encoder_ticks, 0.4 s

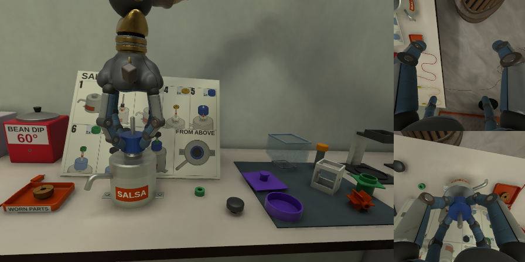R joints 7 92 -114 101 87 -66 63, 547 125 912, 0 0 -100, 86 52 0, 46, tips 0 -32 178, 34 1 178, -1 34 179, -33 0 178. L joints -69 -64 102 145 83 -113 53, 338 481 1086, 8 -3 -100, -91 -40 -6, 195, tips 0 110 179, 110 0 179, 0 -110 179, -110 0 179. Torso joints 393. Base. Camera 103 217 1062, 83 -48 -28, -48 -87 7
2123,3093,747,3192,3036,1300,2766,46,0,-32,178,34,1,178,-1,34,179,-33,0,178,1263,1320,3206,3700,2989,766,2652,195,0,110,179,110,0,179,0,-110,179,-110,0,179,393,0,0,2048

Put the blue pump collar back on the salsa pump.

2123,3083,756,3189,3032,1288,3270,31,0,0,160,-8,0,151,1,-11,151,9,0,151,1263,1319,3206,3700,2989,766,2652,195,0,110,179,110,0,179,0,-110,179,-110,0,179,392,0,0,2048
